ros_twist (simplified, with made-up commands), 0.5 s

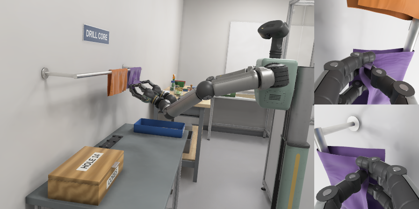R 875 -115 339, 91 13 41, 40 6 -91, 0, tips 0 -7 145, 23 -6 144, 0 9 150, -23 -2 144. L 864 101 338, 91 -1 40, -40 1 91, 0, tips 0 5 145, 23 3 144, 0 -10 149, -23 6 144. Base. Camera 330 1702 534, 22 -96 -17, -97 -24 7

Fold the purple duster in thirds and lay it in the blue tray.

right_twist: {linear: {x: -0.039, y: 0.001, z: 0.010}, angular: {x: -0.06, y: 0.41, z: -0.01}}
right_gripper: {position: 0.000}
right_thumb: {thumb_x: 0.000, thumb_y: 0.000, thumb_z: 0.000}
right_index: {index_x: 0.000, index_y: 0.000, index_z: 0.000}
right_middle: {middle_x: 0.000, middle_y: 0.000, middle_z: 0.000}
right_ring: {ring_x: 0.000, ring_y: 0.000, ring_z: 0.000}
left_twist: {linear: {x: -0.038, y: -0.001, z: 0.009}, angular: {x: 0.01, y: 0.42, z: -0.01}}
left_gripper: {position: 0.000}
left_thumb: {thumb_x: 0.000, thumb_y: 0.000, thumb_z: 0.000}
left_index: {index_x: 0.000, index_y: 0.000, index_z: 0.000}
left_middle: {middle_x: 0.000, middle_y: 0.000, middle_z: 0.000}
left_ring: {ring_x: 0.000, ring_y: 0.000, ring_z: 0.000}
cmd_vel: {linear: {x: 0.000, y: 0.000}, angular: {z: 0.000}}
